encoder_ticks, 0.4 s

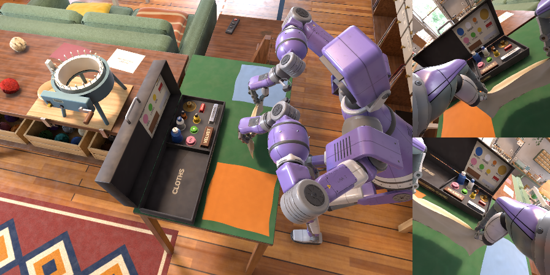R joints 139 45 -83 136 -110 96 -86, 450 -93 154, 2 4 -100, 100 -8 1, 0, tips 16 33 124, 21 45 124, 4 42 123, -12 47 122. L joints -27 133 81 134 73 -78 86, 462 85 155, 1 -5 -100, -100 7 -1, 0, tips 15 -37 123, 22 -47 125, 3 -45 124, -12 -47 122. Torso joints 270. Base. Camera 470 707 1096, 13 -53 -84, -98 -18 -4
3632,2562,1103,3599,800,3139,1073,0,16,33,124,21,45,124,4,42,123,-12,47,122,1737,3558,2973,3570,2882,1156,3030,0,15,-37,123,22,-47,125,3,-45,124,-12,-47,122,270,0,0,2048

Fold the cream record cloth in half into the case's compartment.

3631,2561,1102,3597,800,3139,1073,0,20,67,107,18,26,113,5,36,120,-12,47,122,1736,3558,2972,3569,2882,1157,3029,0,19,-69,107,18,-27,114,5,-39,120,-12,-47,122,270,29,56,2048
